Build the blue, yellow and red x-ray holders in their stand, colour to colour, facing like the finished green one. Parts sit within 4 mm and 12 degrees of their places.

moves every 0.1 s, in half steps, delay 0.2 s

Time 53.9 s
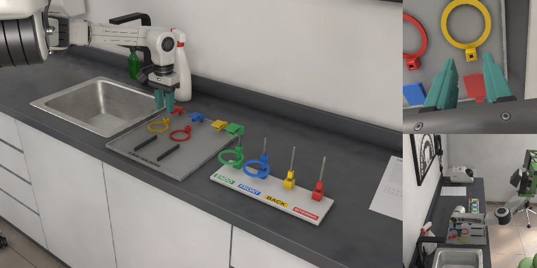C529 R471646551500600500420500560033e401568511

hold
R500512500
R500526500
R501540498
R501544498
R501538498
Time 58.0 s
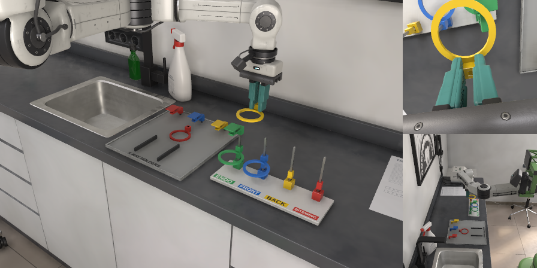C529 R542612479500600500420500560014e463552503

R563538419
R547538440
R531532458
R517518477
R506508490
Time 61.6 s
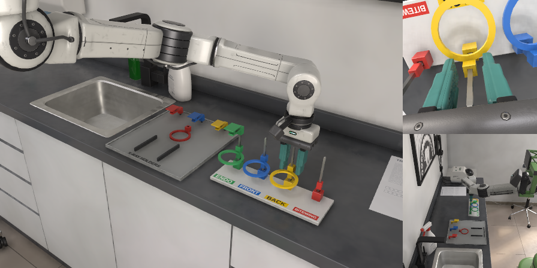C529 R558643459500600500420500560033e481568486

R514490523
R513484546
R504478569
R481476590
R454480603e441484555
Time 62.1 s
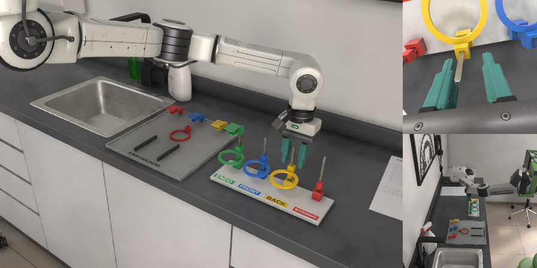C529 R560640468500600500420500560033e481567487

R431486605e422490564
R419490602e413492563
R410496597e409494558
R405500594
R402504587
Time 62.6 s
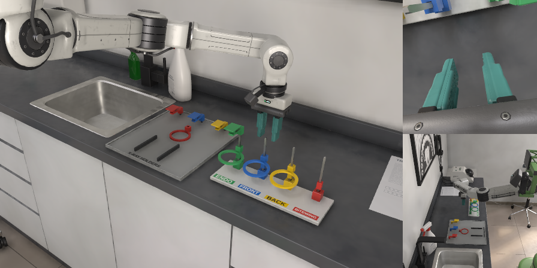C529 R542636494500600500420500560033e461564502

R400508583e401504537
R398512582e403500531
R396514581e402502523
R396518578e407506517
R395520576499500502500e411508510
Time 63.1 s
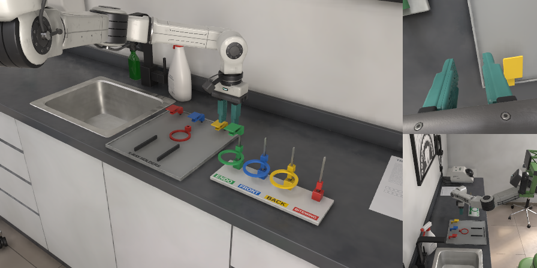C529 R516639517500600500420500560033e435565512

R404522569e421508505
R417522561e433508500
R438520546e452508498
R458516533e471506498
R477510518
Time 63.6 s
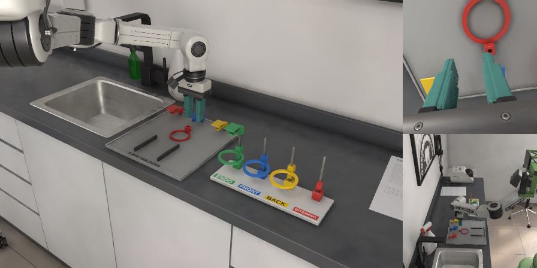C529 R493644534500600499420500560033e415567513

hold
hold
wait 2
R500500500
R500512500
R500526500
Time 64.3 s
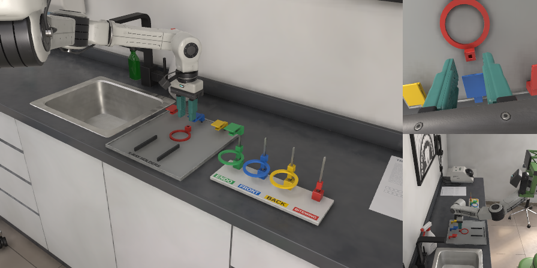C529 R490646537500600499420500560033e414568513

R501540498
R501544498
R500540500
R500528500
R500514500
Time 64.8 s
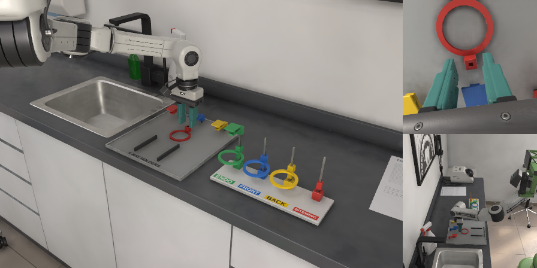C529 R490654537500600499420500560033e415573511

hold
hold
hold
hold
R500500500500500500467
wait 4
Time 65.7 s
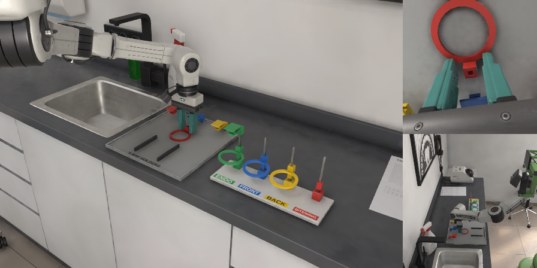C529 R490657537500600499420500560033e416575511

hold
hold
hold
R498496499
R499478497
R503454495e495470508
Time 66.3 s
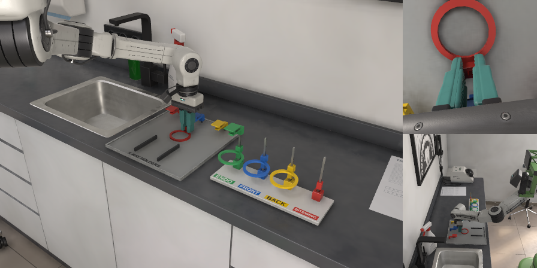C529 R490657537500600499420500560014e416575511

R516426486e500458512
R529406469e506448513
R545398451e520448513
R560402436e534448510
R570414426
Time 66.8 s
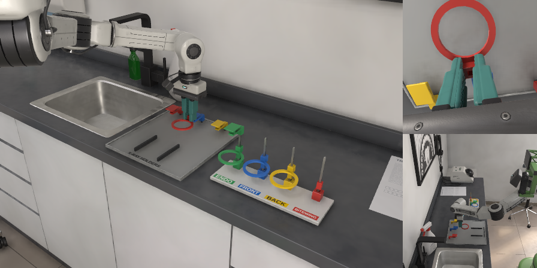C529 R494640532500600500420500560014e416564514

R576422421
R580432415e570468497
R583440410e581468492
R587450408e590474486
R588460406e594478479
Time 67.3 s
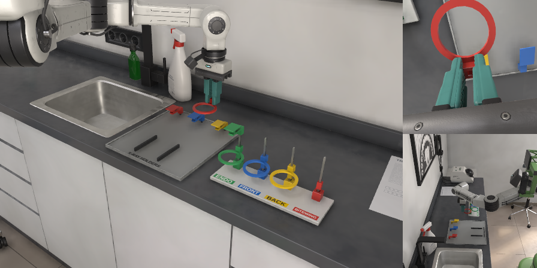C529 R513619512500600500420500560014e434554514

R590468406
R592474404
R593486402e603494454
R592494404e600494447
R591502401e601498438
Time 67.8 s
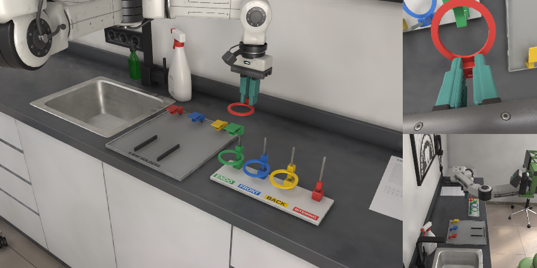C529 R537610487499600499420500560014e460550505

R591512401e593508431
R590522403e589512424
R585532407e583516418
R573540418501500498500e572522420
R560540431e558522428
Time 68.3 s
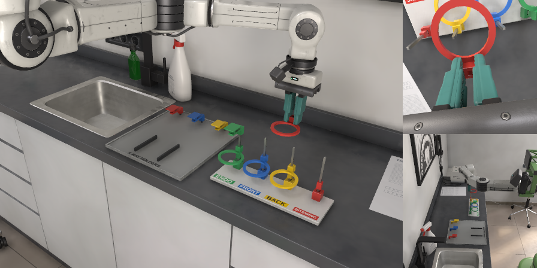C529 R558612463499600499420500560014e481551490

R542536453e539518446
R525526471
R511514486
hold
hold
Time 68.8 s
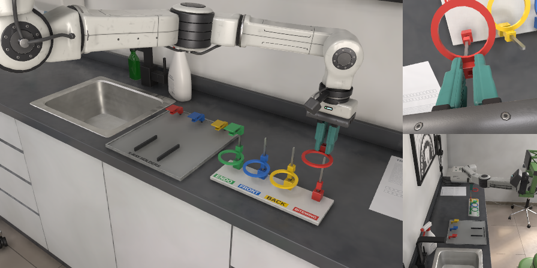C529 R573622447500600500420500560014e495556472

hold
hold
R502508501
R502522501
R500538500
R500550500
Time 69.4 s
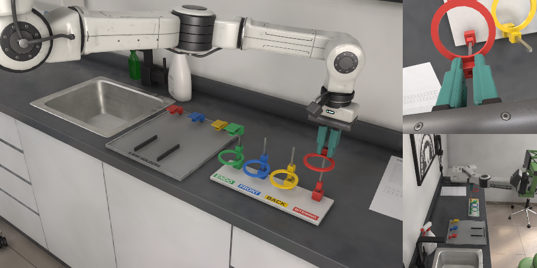C529 R573624447500600500420500560014e495557472

R500562500
R500568500
R498560499
R500544500
R500522500
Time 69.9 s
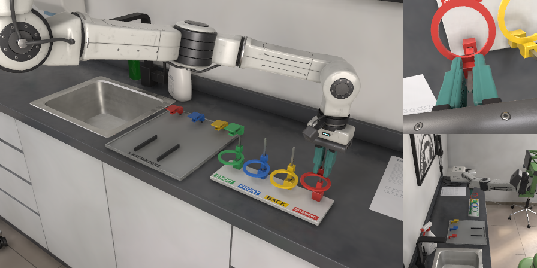C529 R573640447500600500420500560014e495566469

hold
hold
R500500500
hold
hold
hold
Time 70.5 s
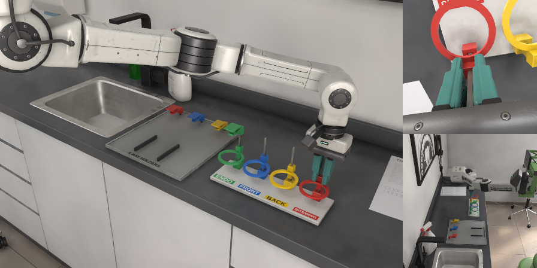C529 R573642447500600500420500560014e495568468

hold
hold
hold
hold
R500500500500500500519
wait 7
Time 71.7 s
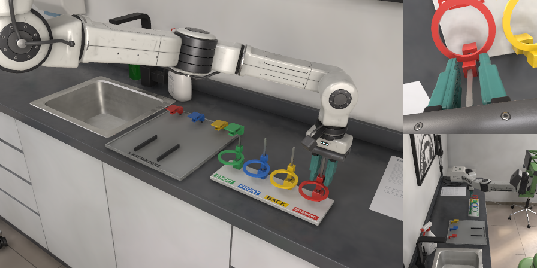C529 R573643447500600500420500560033e495568468

R502496504
R509492515
R516488531
R511484557
R500480578
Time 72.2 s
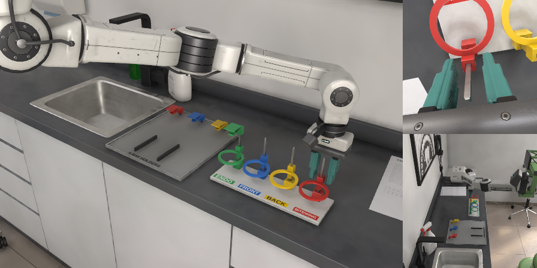C529 R575641450500600500420500560033e496567467

R476482598
R455486609
R441492612e439494582
R434494608e434492579
R428496606e427496574
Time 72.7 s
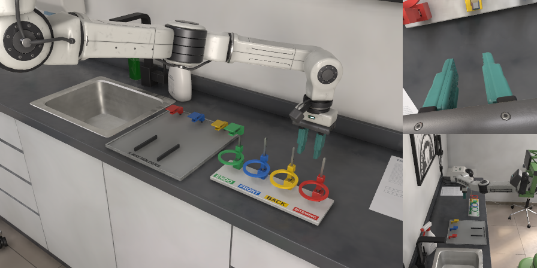C529 R568638475500600500420500560033e486565481

R425496604e424500568
R421498602e423500562
R419500598e423500555
R417502597e424500549
R417504597e424502542
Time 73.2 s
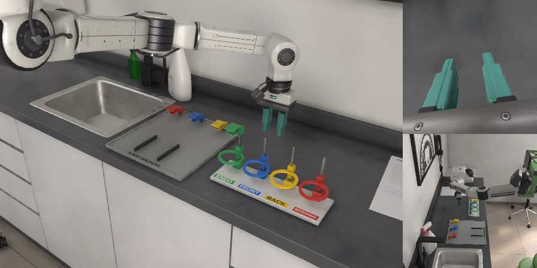C529 R548637503500600500420500560033e467565499

R416504596e423504536
R415506593e429504531
R413510592e432504525
R413512592e437502521
R413514592e440504516
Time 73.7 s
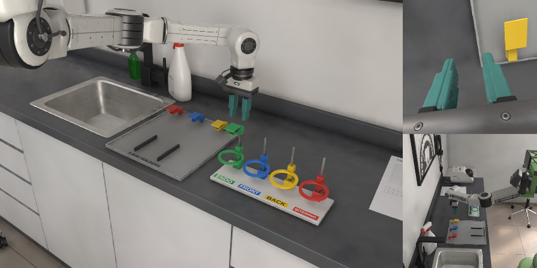C529 R526639528500600500420500560033e447566508

R418516588e450506511
R427520577e462508507
R442520562
R459516545
R474510531
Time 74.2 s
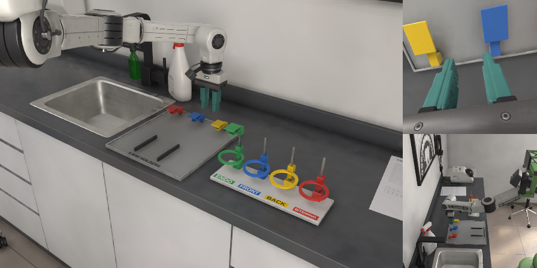C529 R506644550500600499420500560033e435567511

R488504516
hold
hold
hold
hold
R498502499
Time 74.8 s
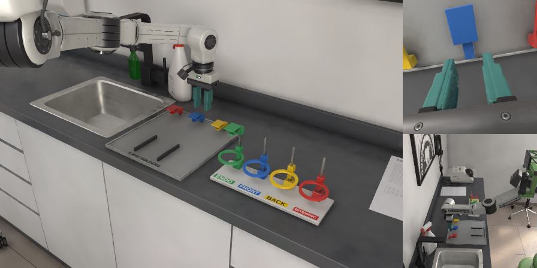C529 R503645554500600500420500560033e435568511

R498512499
R500526500
R501540498
R501546498
R500538500
R500528500
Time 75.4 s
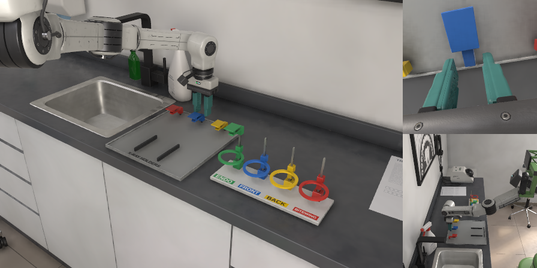C529 R503653554500600499420500560033e437573509

R500514500
hold
hold
hold
hold
R500500500500500500467
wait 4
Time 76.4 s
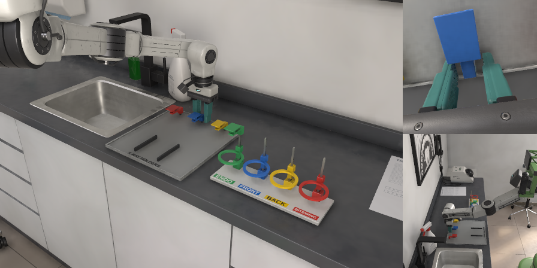C529 R503657554500600500420500560033e438575508

hold
hold
hold
R498490499
R498476499
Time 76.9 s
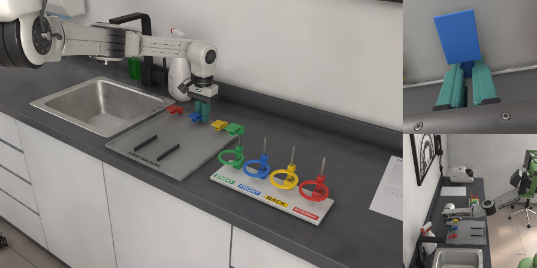C529 R503657554500600500420500560013e438575508

R501452498
R502428497e480458516
R509410486e479448518
R518400469e483446515
R530402448e493450512
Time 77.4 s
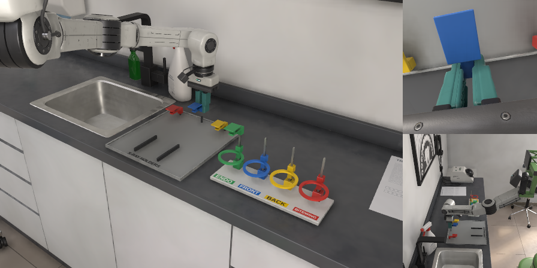C529 R504643553500600500420500560013e434567512

R542414430e498458506
R550432413e512466503
R555446402e522472499
R556458396
R556468393
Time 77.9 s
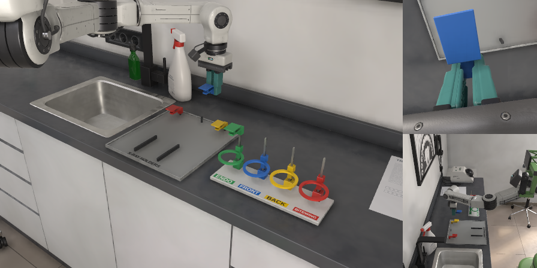C529 R513623536500600500420500560013e433558513

R555474390
R553482389e551492487
R554490388e553492484
R553496387e558500480
R550504387e563506476
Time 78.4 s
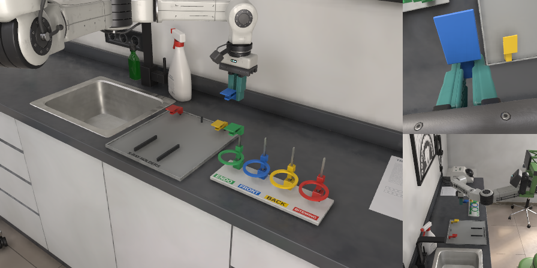C529 R529616504500600500420500560013e447554510

R547512388e562508473
R542520396e559514471
R532528412e548516473
R523530434
R513524456
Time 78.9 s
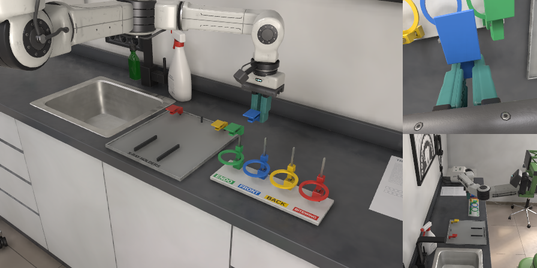C529 R540620477500600500420500560013e462556503

R508516477
hold
R501500498
hold
hold
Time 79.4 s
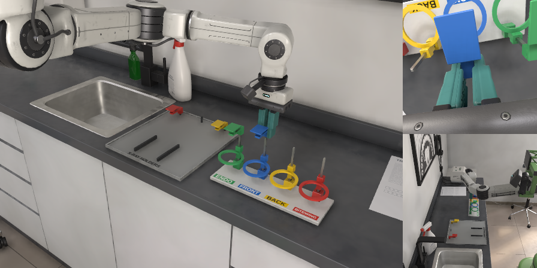C529 R542624471500600500420500560013e465559501

hold
R500500500
R500504500
R499508502
R499510502
R500510500
R500510500
R500510500
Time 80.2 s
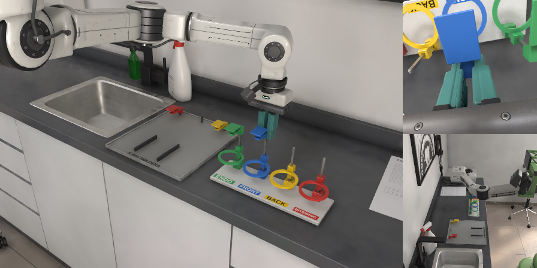C529 R542626471500600500420500560013e465560501

R500510500
R500512500
R500512500
R500512500
R500510500
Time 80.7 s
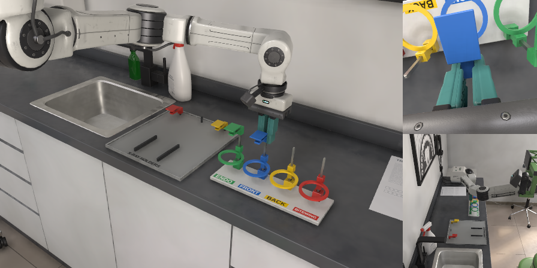C529 R542629471500600500420500560013e465562500

hold
hold
R500500500
hold
hold
hold
R500500500500500500520
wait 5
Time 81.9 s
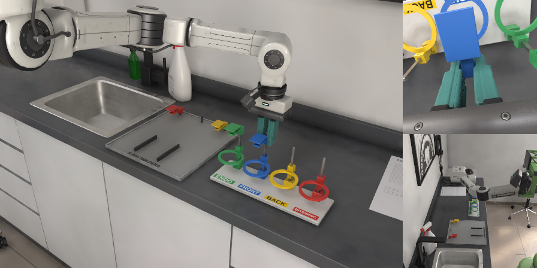C529 R542630471500600500420500560020e465562500

R500498500
R506488509
R514478523
R521472549
R520474574
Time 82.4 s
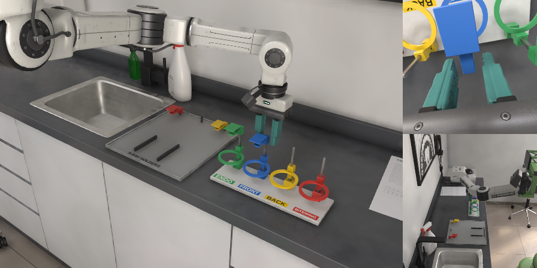C529 R544628473500600500420500560033e466561500

R508486600
R493502616e479490515
R477516623
R463526619
R451536611
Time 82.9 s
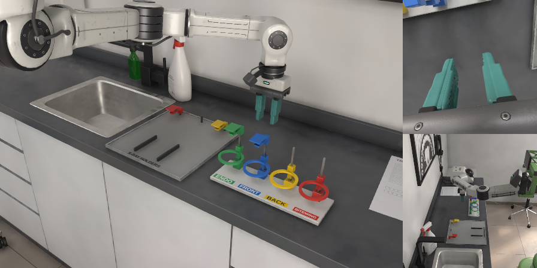C529 R545625496500600499420500560033e464559501

R444542607
R440546602e457518515
R436548597e458516514
R442548584
R452544569
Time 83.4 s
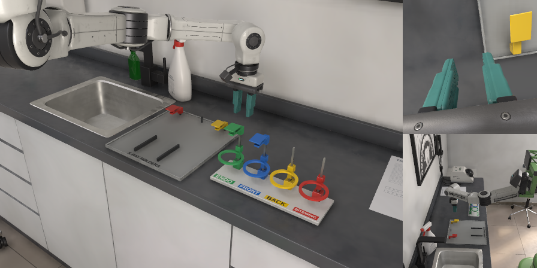C529 R530637527500600499420500560033e451565507

R466532550
R477522533
R488510516
hold
R500500500
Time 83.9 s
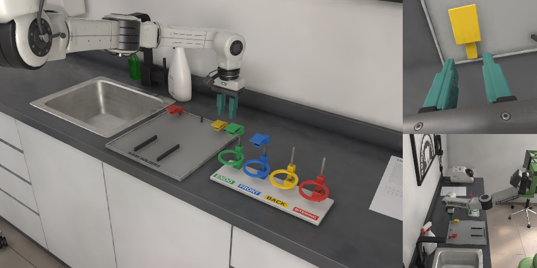C529 R522645539500600499420500560033e448569507

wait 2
R500510500
R500526500
R499540497
R499544497
R501538498
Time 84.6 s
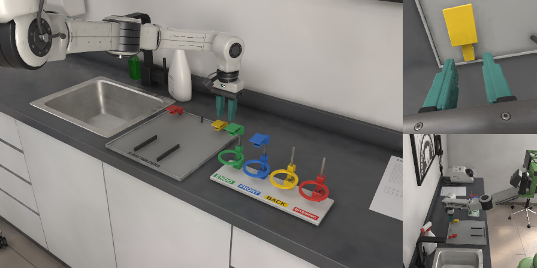C529 R522649540500600499420500560033e449572506

R501528498
R500514500
hold
hold
hold
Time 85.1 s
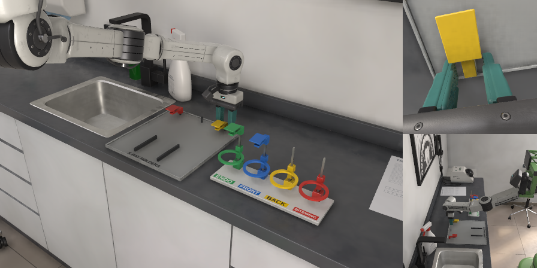C529 R522656539500600499420500560033e451575504

R498500499500500500467
hold
hold
hold
hold
hold
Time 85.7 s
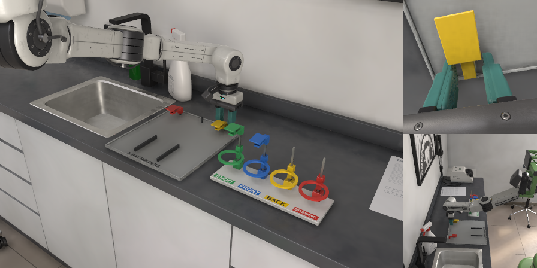C529 R522657539500600500420500560026e450575504

hold
hold
R500490500
R500474500
R501450498e489468514
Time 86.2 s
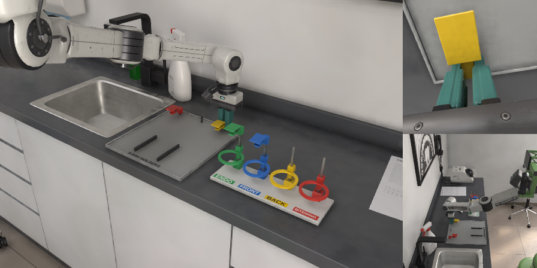C529 R522656539500600499420500560013e450575504

R503422495e481454519
R506402483e480450520
R513394461e481446519
R525400435e490448512
R535414411e504458505
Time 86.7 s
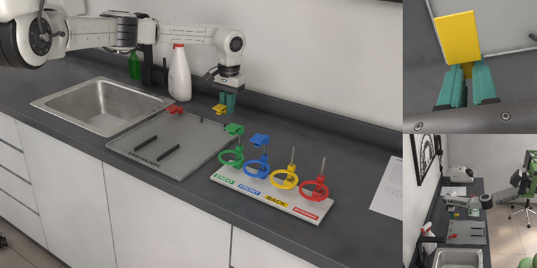C529 R523636535500600500420500560013e446564509

R543434395e523468498
R548450386e531476491
R552462381e547484485
R556472382e554492478
R557480380e563494471
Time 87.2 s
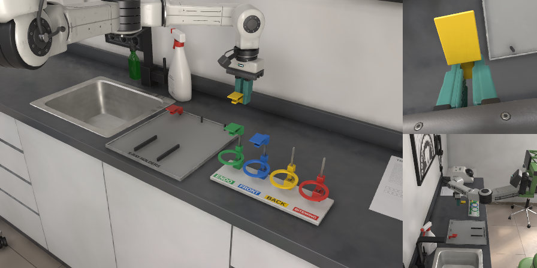C529 R534619508500600500420500560013e452556508

R559488381e569496466
R559496381e570498461
R559504381e575504453
R554514388e570512450
R547528404e559516452
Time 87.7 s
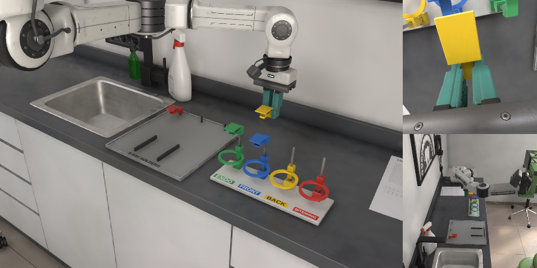C529 R549617477500600500420500560013e470555498

R535532425e545518460
R523526448e530512472
R512518470
R505508489
hold
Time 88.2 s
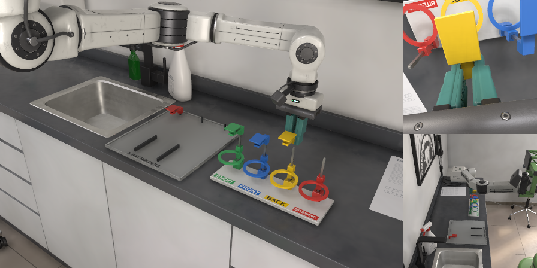C529 R557623459500600500420500560013e481558489

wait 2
R500502500
R499506502
R499510502
R499512502
R500512500
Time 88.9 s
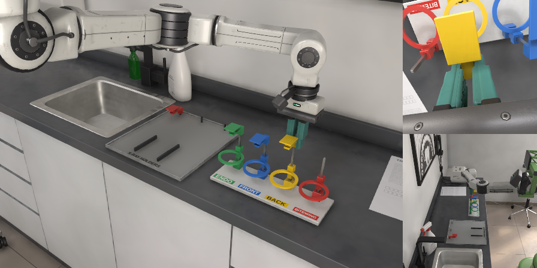C529 R558625459500600499420500560013e481559489

R500510500
R500510500
R500510500
R500512500
R500512500
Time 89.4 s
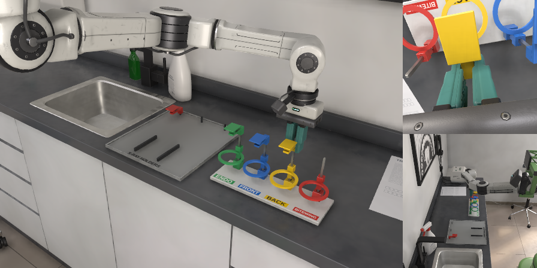C529 R558628459500600500420500560013e481561488

R500510500
hold
hold
R500500500
hold
hold
hold
R500500500500500500520
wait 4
